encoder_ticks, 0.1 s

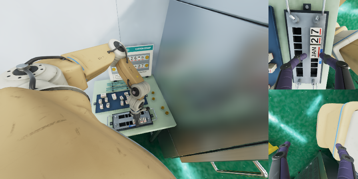R joints 8 20 -124 43 4 -21 30, -3 -304 596, 0 0 -100, 0 100 0, 126, tips 0 -74 146, 0 74 147. L joints 80 25 -124 117 -59 -24 -123, 249 212 906, -1 0 -100, -52 -85 0, 35, tips 0 26 146, 0 -26 147. Torso joints 659. Base. Head 43 50. Camera 70 52 1524, 46 44 -77, 68 -73 0
2142,2276,640,2533,2097,1804,2389,126,0,-74,146,0,74,147,2964,2333,638,3383,1377,1771,643,35,0,26,146,0,-26,147,659,0,0,2048,2540,2621

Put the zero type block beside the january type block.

2142,2277,640,2535,2097,1802,2389,126,0,-74,146,0,74,147,2971,2412,627,3420,1382,1762,838,35,0,26,146,0,-26,147,659,0,0,2048,2539,2621
